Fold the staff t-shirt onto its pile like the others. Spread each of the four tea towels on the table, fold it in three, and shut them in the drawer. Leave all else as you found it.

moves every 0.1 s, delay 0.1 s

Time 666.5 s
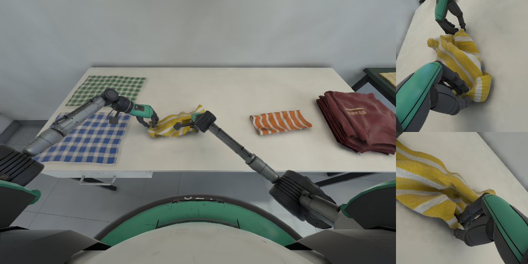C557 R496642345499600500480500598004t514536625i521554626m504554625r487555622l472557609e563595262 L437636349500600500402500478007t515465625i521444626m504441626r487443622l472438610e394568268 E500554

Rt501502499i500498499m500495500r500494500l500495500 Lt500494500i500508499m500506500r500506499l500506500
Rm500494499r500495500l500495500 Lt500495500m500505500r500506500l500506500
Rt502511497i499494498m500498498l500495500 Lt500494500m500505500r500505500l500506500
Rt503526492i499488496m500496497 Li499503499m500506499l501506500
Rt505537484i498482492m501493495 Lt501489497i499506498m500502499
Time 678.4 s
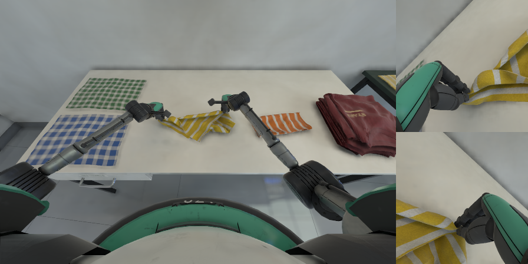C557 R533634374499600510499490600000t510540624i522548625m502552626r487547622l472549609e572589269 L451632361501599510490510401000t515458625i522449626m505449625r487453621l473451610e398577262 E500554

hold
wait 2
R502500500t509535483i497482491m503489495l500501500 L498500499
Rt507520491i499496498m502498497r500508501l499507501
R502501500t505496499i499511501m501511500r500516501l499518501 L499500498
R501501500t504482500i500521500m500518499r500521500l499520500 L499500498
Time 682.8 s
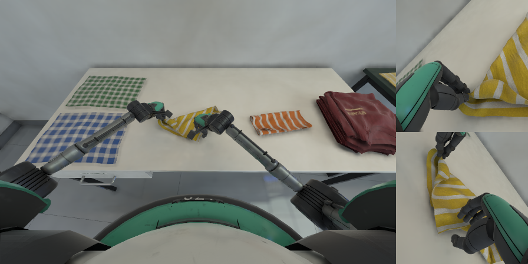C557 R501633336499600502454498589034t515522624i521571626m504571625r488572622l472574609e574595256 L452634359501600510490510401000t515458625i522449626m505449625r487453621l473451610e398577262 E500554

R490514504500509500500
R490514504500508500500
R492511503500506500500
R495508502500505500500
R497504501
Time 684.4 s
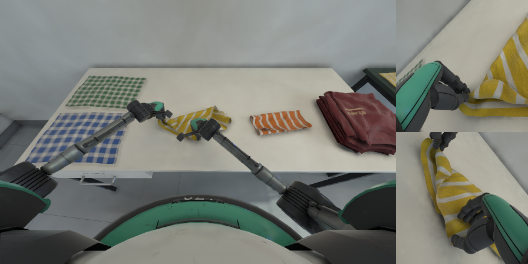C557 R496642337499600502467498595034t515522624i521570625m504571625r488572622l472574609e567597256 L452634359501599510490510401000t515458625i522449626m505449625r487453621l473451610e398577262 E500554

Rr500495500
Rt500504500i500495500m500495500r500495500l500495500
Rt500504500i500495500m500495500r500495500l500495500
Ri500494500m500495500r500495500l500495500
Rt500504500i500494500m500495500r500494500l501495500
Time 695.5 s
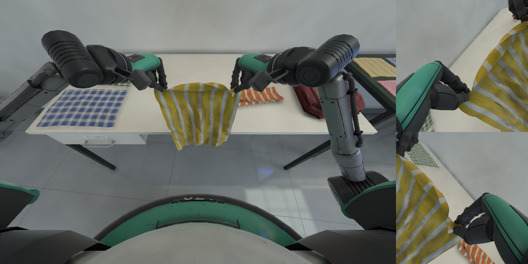C557 R528567335486595527458470585000t518538625i523551626m507549626r488547621l472549609e594583260 L470566335513595527459530414000t515458625i522449626m505449625r487453621l473451610e383557262 E500554

hold
hold
R501504501499501499500 L499505501499500501500
R501510502 L499510502
R501517503499500499500 L499518503498500501500
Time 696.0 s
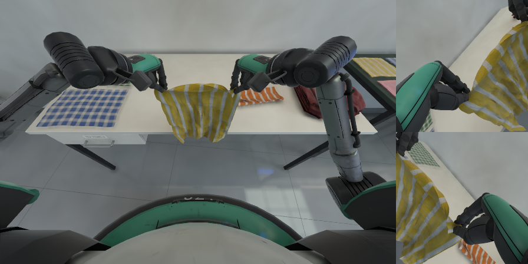C557 R528568336487596526458471586000t518538625i523551626m507549626r488547621l472549609e593584260 L470567335513596526459529414000t515458625i522449626m505449625r487453621l473451610e383558262 E500554

R501523504498500499500 L498523504498500501500
R501526504497500499500 L499526505498500501500
R501525505498500498500 L499526505498500502500
R501521504 L499521504498500501500
R501515502499500499500 L498515502
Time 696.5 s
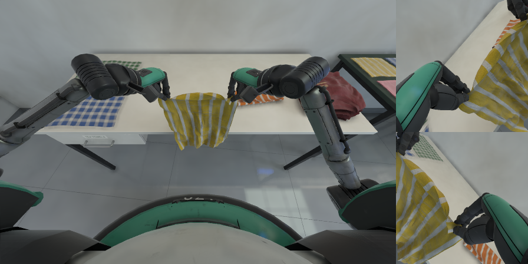C557 R528580338489597523457474587000t518538625i523551626m507549626r488547621l472549609e594586255 L470579337511597523458526413000t515458625i522449626m505449625r487453621l473451610e385561261 E500554

R501508501 L498508501499500501500
hold
hold
hold
B503500500
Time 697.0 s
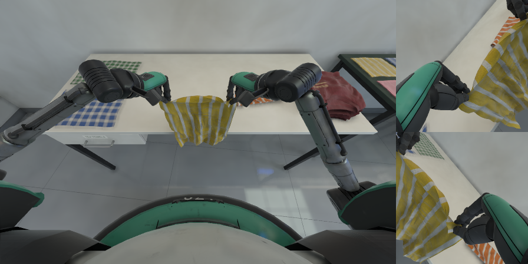C557 R528582338489597522457475587000t518538625i523551626m507549626r488547621l472549609e594586254 L470581338511597522458525413000t515458625i522449626m505448625r487453621l473451610e385562261 E500554

B510500500
B518500500
B525500500
L498503504 B531500500
B536500500
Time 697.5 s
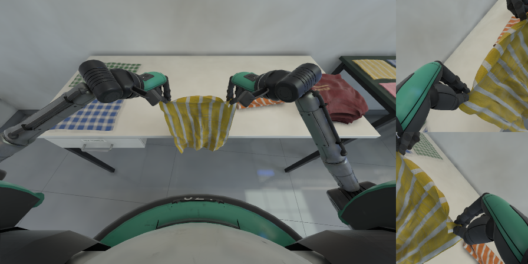C557 R528582338489597522457475587000t518538625i523551626m507549626r488547621l472549609e594586255 L470581338511597522458525413000t515458625i522449626m505448625r487453621l473451610e385562261 E500554

B540500500
B543500500
B544500501
B543500501
B541500500
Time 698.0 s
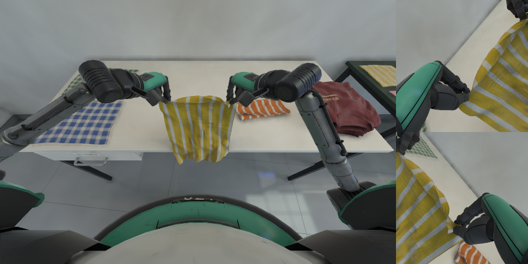C557 R528582338489597522457475587000t518538625i523551626m507549626r488547621l472549609e594586254 L470581337511597522458525413000t515458625i522449626m505448625r487453621l473451610e385562260 E500554

B539500500
B535500500
B530500500
R501500499 B523500500
B516500500
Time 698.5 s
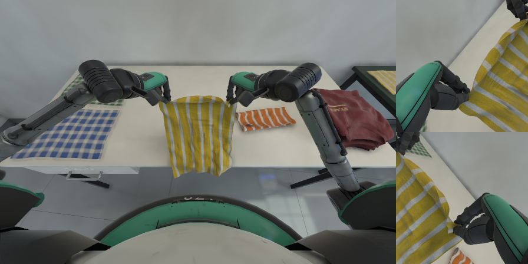C557 R528582338489597522457475587000t518538625i523551626m507549626r488547621l472549609e594586252 L470581337511597522458525413000t515458625i522449626m505448625r487453621l473451610e385562258 E500554

B508500500
hold
hold
R500499498 L500499498
R500500500500500500500
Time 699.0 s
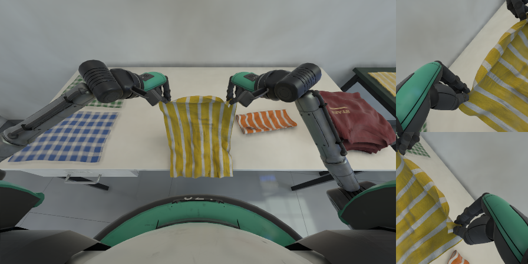C557 R528582338489597522457475587000t518538625i523551626m507549626r488547621l472549609e594586255 L470581338511597522458525413000t515458625i522449626m505448625r487453621l473451610e385562261 E500554

hold
hold
hold
hold
hold
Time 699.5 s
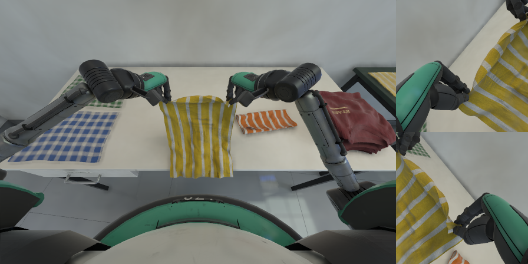C557 R528582338489597522457475587000t518538625i523551626m507549626r488547621l472549609e594586254 L470581337511597522458525413000t515458625i522449626m505448625r487453621l473451610e385562261 E500554

R501502503 L499502503
R501504508 L499505508
R501508515501500500500 L499509515501500500500
R501513521 L498513521
R501517526501500500500 L498517526501500499500
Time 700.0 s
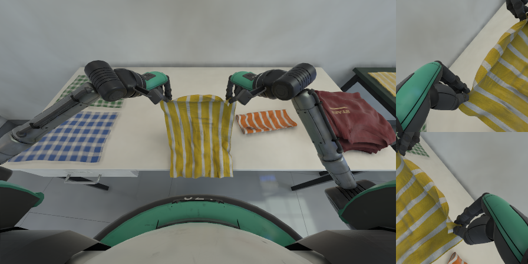C557 R528585343488597523457474586000t518538625i523551626m507549626r488547621l472549609e592586256 L470584343511597523458525413000t515458625i522449626m505448625r487453621l473451610e387564262 E500554

R501519529502501501500 L498519529501500499500
R502520531 L498521531502500499500
R502521531 L499521531
R502520531502500500500 L498521531502500500500
R501521531 L498521531502500500500
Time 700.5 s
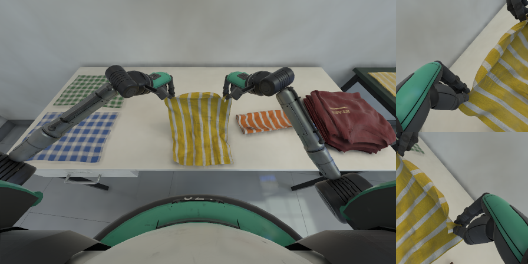C557 R528594358487596525458472586000t518538625i523551626m507549626r488547621l472549609e588587260 L470593358513596525458528414000t515458625i522449626m505448625r487453621l473451610e393568267 E500554

R501521531503501500500 L498522530502500500500
R502522531 L498523530502500500500
R502522530502500501500 L498523530502499499500
R502522530502500501500 L498523530502499499500
R502522530503500501500 L498523529502500500500
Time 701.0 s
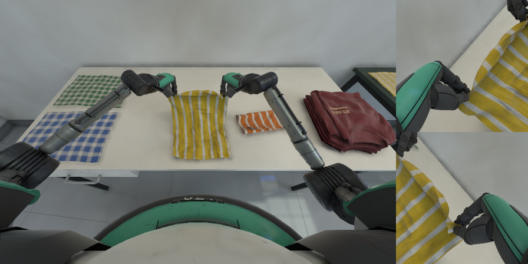C557 R528604372486595527458470586000t518538625i523551626m507549626r488547621l472549609e584586265 L470603372514595527459530414000t515458625i522449626m505449625r487453621l473451610e399571271 E500554

R501523529 L498524529503500500500
R501524529502501500500 L497524529
R502523529502501500500 L497524529502500499500
R502524530502500500500 L498524529
R502524531502500500500 L498525530
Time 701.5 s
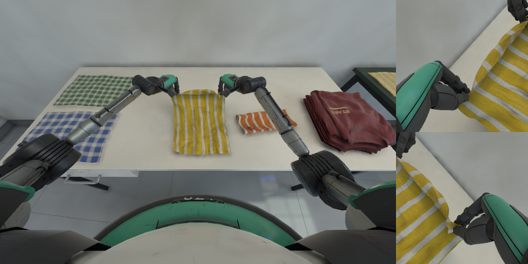C557 R528616387485594530459467585000t518538625i523551626m507549626r488547621l472549609e577584273 L470614387515594530459534415000t515458625i522449626m505449625r487453621l473451610e409573278 E500554

R502524532 L498526531
R502525531 L498526531
R502527524 L497528524
R502528516499501499500 L497529515
R502529507498500498500 L497529506499499502500
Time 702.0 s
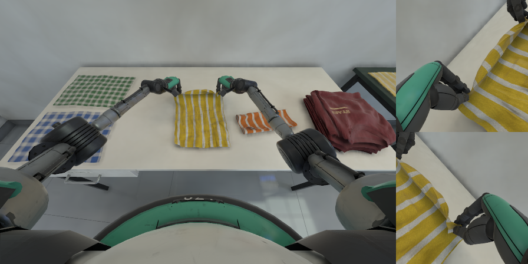C557 R528629401485594530459466584000t518538625i523551626m507549626r488547621l472549609e567577285 L470628400515594530459534415000t515458625i522449626m505449625r487453621l473451610e424570288 E500554

R502527501498500498500 L497527501498499503500
R502522498498500498500 L497522498497500502500
R502514498 L497516497
R502507499 L497508498499500501500
hold
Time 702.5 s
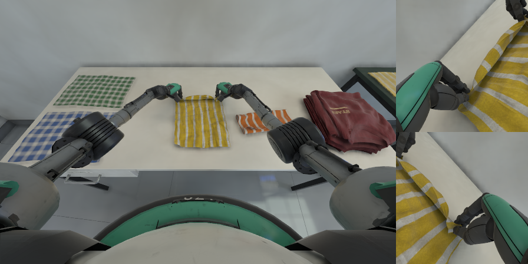C557 R528639401486595527458470586000t518538625i523551626m507549626r488547621l472549609e559572290 L470638401514595527459530414000t515458625i522449626m505449625r487453621l473451610e435569292 E500554

R502501499
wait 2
Ri496479490 Lt505465481i496522489
Rt500524488i497488494m497496496r499506501l499506501 Lt503477489i498512495m500503497r500494501l498495501
Rt498502497i499507499m497510499r499514501l498515501 Lt501501497i499494499m499490499r499486501l498484501
Rt498485499i499518500m499523501r500523501l500521501 Lt500520500i499483500m499483500r499479500l499476500
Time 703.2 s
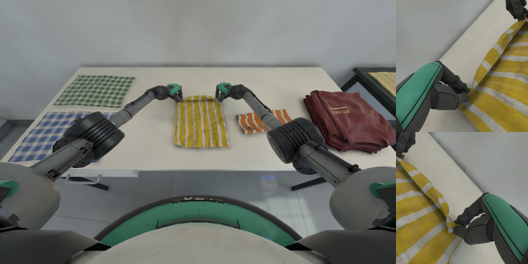C557 R528639401486595527458470585000t517539625i522551626m507549626r487548621l472551609e559572290 L470638401513595527459530414000t515457624i523448626m505448625r487451622l473450610e435569292 E500554

Rt498480500i500520499m499520500l501516500 Lt500524501i499481499m500485500r500485500l500484499
Ri500516500m499514500r501509499 Lt500521501i499484499m500487501r501491499l501491499
Rt500492501i500507500r500505499l501506499 Lt500508500i499493499m500494500r501494500l501496499
Rt500499501i500501500m500502500 Lt500501500i499499500r501495500
hold
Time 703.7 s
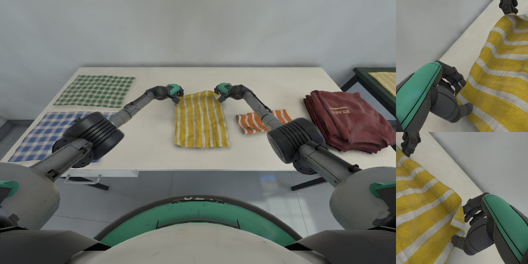C557 R529639401487595527458470586038t515520624i521573625m504573625r487571621l472573610e559572290 L470638401513596527459529414037t515480624i521427625m504428625r487429622l472426609e435569292 E500554

Rt500501500
hold
hold
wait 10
R501495500 L499495501
R503490500 L497489501
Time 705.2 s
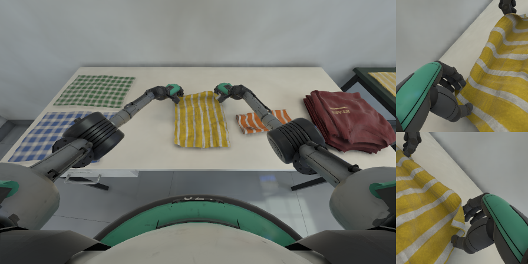C557 R529639401487595527458470586036t515521624i521572625m504573625r487573621l472575609e560573290 L469638401513596527458529414036t515479624i521428625m504428625r488427622l472425609e434569292 E500554

R506482500 L494481500e477496499
R508476498499501500500 L492475498500499500500e471495497
R509472494498504499500 L490472495499496500500
R510472489497507499500 L490473490498493501500
R511475483497509499500 L489476483497491501500
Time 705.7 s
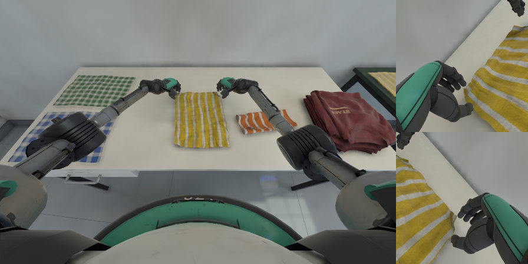C557 R533627399489596526462472588036t515521624i521572625m504573625r487573621l472575609e569576285 L465626399511596526462528412036t515479624i521428625m504428625r488427622l472425609e421568289 E500554

R510478479498509499500 L490478479497491501500
R508485481498507499500 L491484481498493500500
R505490486499504500500 L495490487499496500500
R502495494499502500500 L498496494
R500499498 L500498499
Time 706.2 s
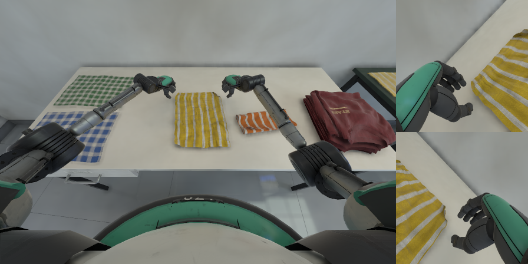C557 R537620392493597525471474592036t515521624i521572625m504573625r487573621l472575609e575581279 L462619392507597525471526408036t515479624i521428625m504428625r488427622l472425609e411569284 E500554

L500500500499500500500
hold
hold
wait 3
R499500501
hold
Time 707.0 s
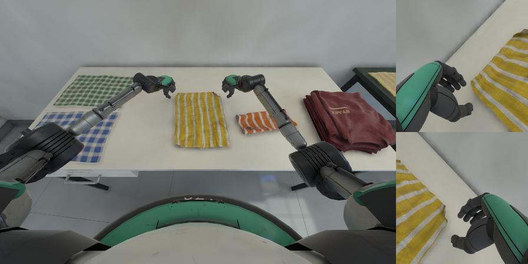C557 R537620391493597524471475592036t515521624i521572625m504573625r487573621l472575609e575581278 L462619391507597524471525407036t515479624i521428625m504428625r488427622l472425609e411569283 E500554

hold
hold
R500499495t500503500i500499500m500499500r500499500l500499500 L501499495500499500500t500499500i500501500m500501500r500501500l500501500
R499499489499501500500t501507499i500497500m500498500 L503499489499499500500
R499500479497503500500t500502500i500499500m500499500 L504500479498498501500
R498500470496504499500t500498500 L506500470496496501500
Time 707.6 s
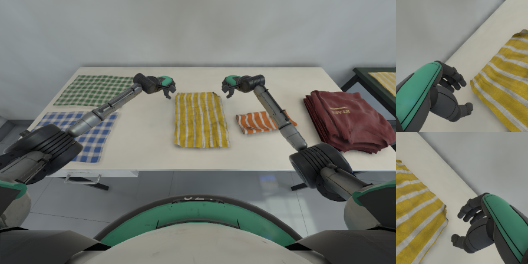C557 R536620390493597524472475593033t515524624i521571625m504572625r487572621l472574609e576582277 L462619389507597523472524407035t515478624i521428625m504428625r488428622l472426609e410570282 E500554

R497501461495504499500 L508500461495495501500
R496501457495505499500 L509500457495495501500
R496501455494506499500 L510501456495495501500
R496501455494506499500 L511502456494494502500e490504486
R496503456494505499500 L510503456494494502500
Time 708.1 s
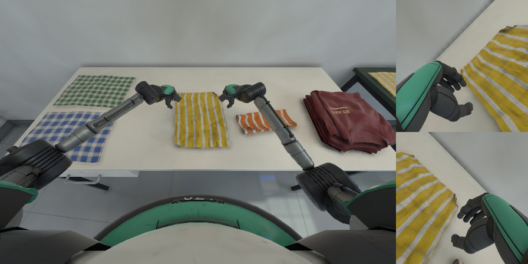C557 R535620371496599516479483596034t515522624i521571625m504572625r487572621l472574609e580589265 L466620370504599517479517404034t515478624i521429625m504429625r488428622l472426609e404574273 E500554

R496504457494504498500 L511504457494495501500
R496507457495504499500 L510507458495496501500
R496511457496503499500 L511510458495496501500
R497517458496503499500 L510516458496496501500
R497520459496503499500 L510519460496496500500
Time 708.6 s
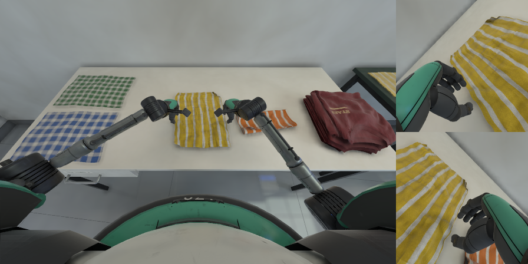C557 R533623348499600509487491599034t515522624i521571625m504572625r487572621l472574609e584593250 L471623348501600508488508401034t515478624i521429625m504429625r488428622l472426609e401577266 E500554

R497521463496503500500 L510520464496496500500
R497519468496502500500 L508519470497496500500e502508490
R498515478 L506515478498497500500
R499510486499501500500 L504509487
R499504494499501500500 L503504494499500500500
